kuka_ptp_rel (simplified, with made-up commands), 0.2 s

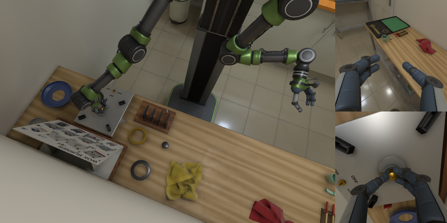R joints 31 39 37 -13 -113 -19, 515 -505 88, 0 -1 -100, 98 -21 0, 9, tips 0 -13 145, 12 13 146, -12 15 145. L joints 94 -26 137 65 -99 43, 240 517 310, 53 63 -57, 76 -65 0, 50, tips 0 34 145, 12 -33 147, -12 -33 147. Torso joints 814. Base. Camera 864 -29 1190, -38 -9 -92, -32 95 4

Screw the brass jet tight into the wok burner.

R: PTP_REL {A1 -0.25, A2 -0.38, A3 0.96, A4 -2.00, A5 0.46, A6 -3.44}
R: GRIP(0.0)
R: SET_thumb({thumb_x 0.0, thumb_y -14.9, thumb_z 7.3})
R: SET_index({index_x 0.0, index_y 9.3, index_z 4.2})
R: SET_middle({middle_x 0.0, middle_y 7.5, middle_z 3.1})
L: GRIP(49.7)
